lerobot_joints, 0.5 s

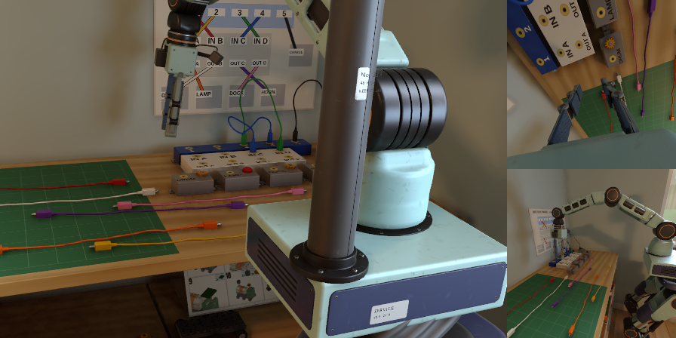R joints -1 55 15 57 -6 67 -72, 678 126 133, 1 13 -99, -99 11 0, 46. Torso joints 350. Base. Camera -597 453 501, 87 -37 -34, -37 -93 6
{"j1.pos": -0.9, "j2.pos": 55.3, "j3.pos": 15.1, "j4.pos": 56.7, "j5.pos": -5.5, "j6.pos": 67.2, "j7.pos": -72.5, "grip.pos": 33, "t1.pos": 350.3, "forward.pos": 0.0, "left.pos": 0.0, "turn_left.pos": 0.0}

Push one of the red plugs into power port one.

{"j1.pos": -14.7, "j2.pos": 58.6, "j3.pos": 10.3, "j4.pos": 50.6, "j5.pos": -17.3, "j6.pos": 73.5, "j7.pos": -73.5, "grip.pos": 33, "t1.pos": 350.3, "forward.pos": 0.1, "left.pos": 0.0, "turn_left.pos": 0.0}
